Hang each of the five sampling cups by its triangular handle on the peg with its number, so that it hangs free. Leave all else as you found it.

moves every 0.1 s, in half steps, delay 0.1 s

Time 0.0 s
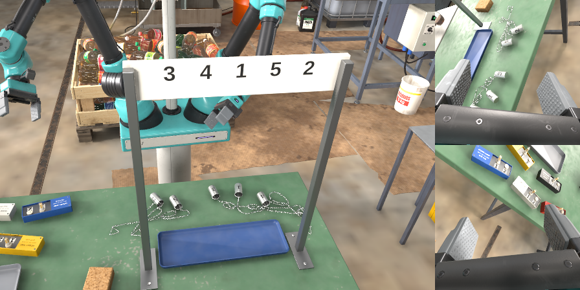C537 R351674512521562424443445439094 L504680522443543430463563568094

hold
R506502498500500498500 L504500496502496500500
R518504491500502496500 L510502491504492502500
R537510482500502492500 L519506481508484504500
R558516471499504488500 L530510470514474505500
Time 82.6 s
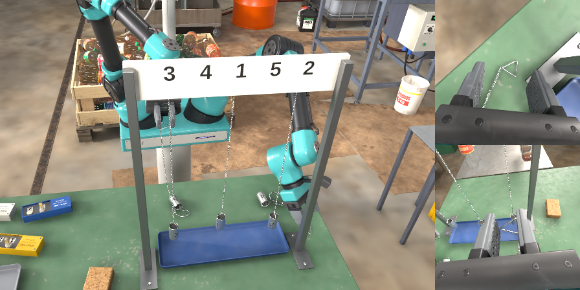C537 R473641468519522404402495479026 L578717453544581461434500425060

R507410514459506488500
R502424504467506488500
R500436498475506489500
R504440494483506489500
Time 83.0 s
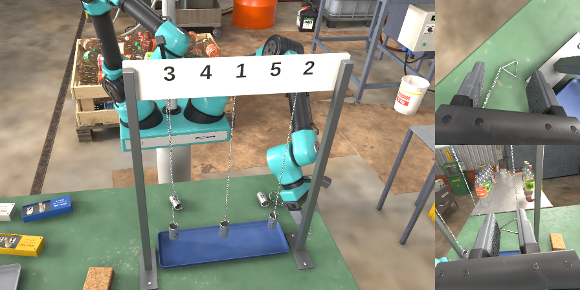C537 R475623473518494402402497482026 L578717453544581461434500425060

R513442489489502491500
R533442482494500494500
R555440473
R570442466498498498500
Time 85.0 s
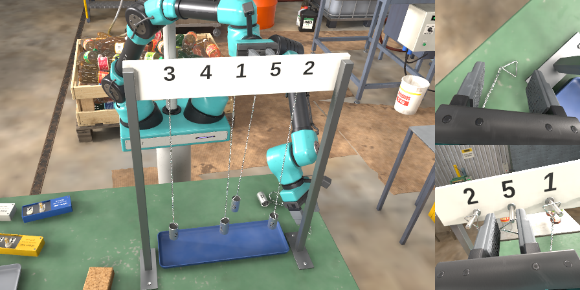C537 R530589447517486402401500483026 L578717453544581461434500425060

hold
hold
R500500498
R502498494
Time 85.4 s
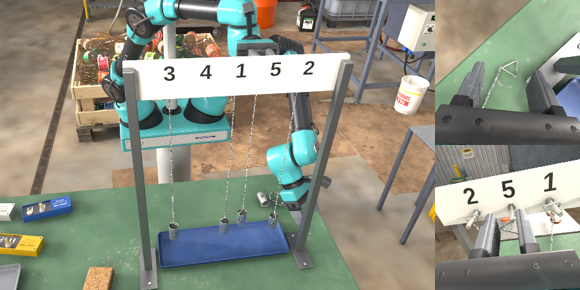C537 R530589447517486402401500483026 L578717453544581461434500425060

R501498488
R501498486
R503500484
R503498486
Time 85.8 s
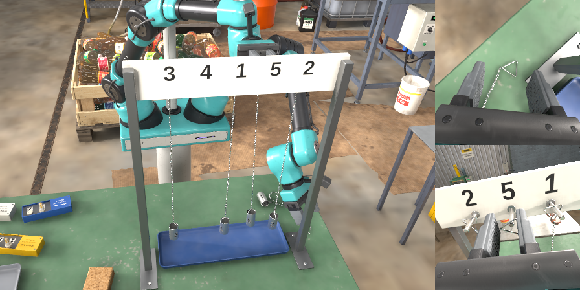C537 R531589445517486402401500483026 L578717453544581461434500425060

R503500484
R503500486
R503502484
R501498484
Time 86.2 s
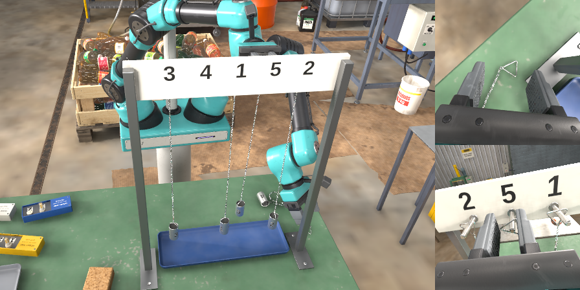C537 R531589442517486402401500483026 L578717453544581461434500425060

R503502484
R503502486
R503502490
R502502492
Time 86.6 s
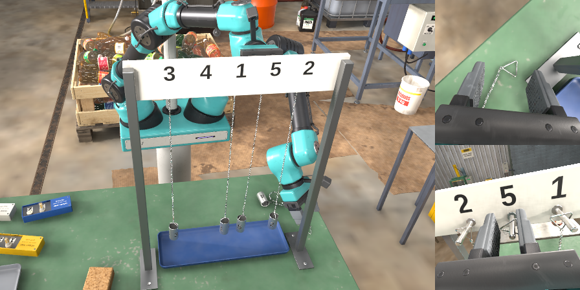C537 R532590438517486402401500483026 L578717453544581461434500425060

hold
hold
hold
hold
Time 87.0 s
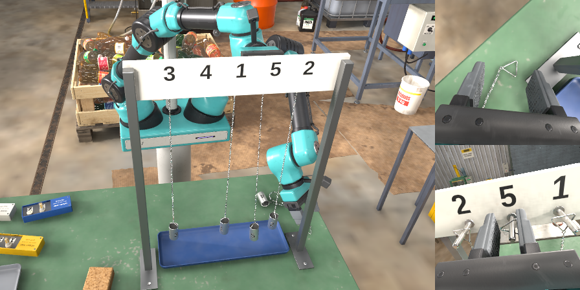C537 R532590437517486402401500483026 L578717453544581461434500425060

hold
hold
hold
hold
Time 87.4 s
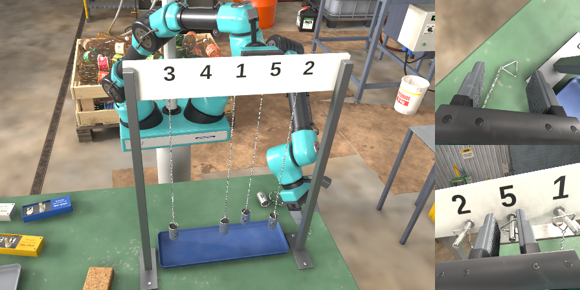C537 R532590437517486402401500483026 L578717453544581461434500425060

hold
hold
hold
hold
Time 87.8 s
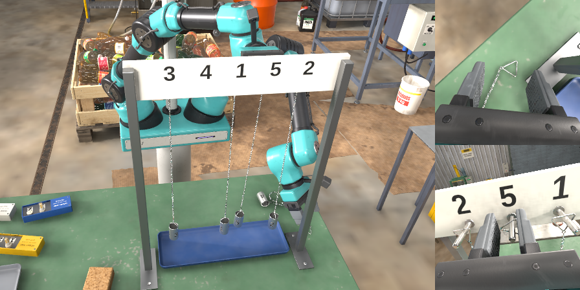C537 R532590437517486402401500483026 L578717453544581461434500425060

hold
hold
hold
hold
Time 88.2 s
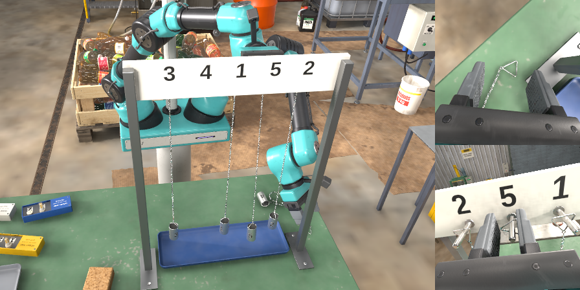C537 R532590437517486402401500483026 L578717453544581461434500425060

hold
hold
hold
hold
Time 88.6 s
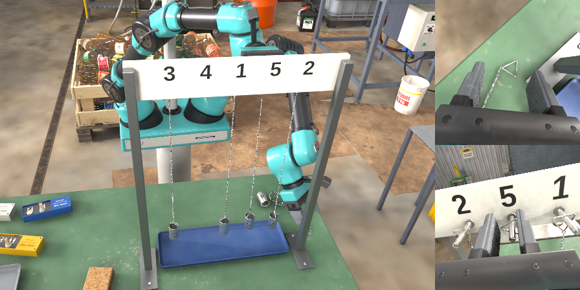C537 R532590437517486402401500483026 L578717453544581461434500425060

hold
hold
hold
hold
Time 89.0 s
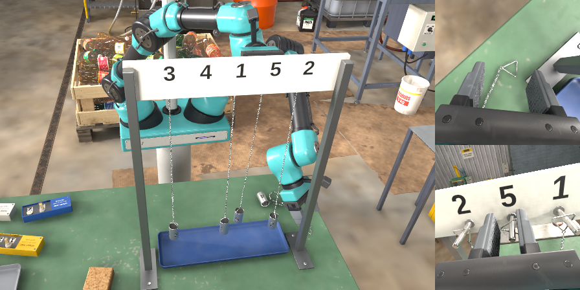C537 R532590437517486402401500483026 L578717453544581461434500425060

hold
hold
hold
hold
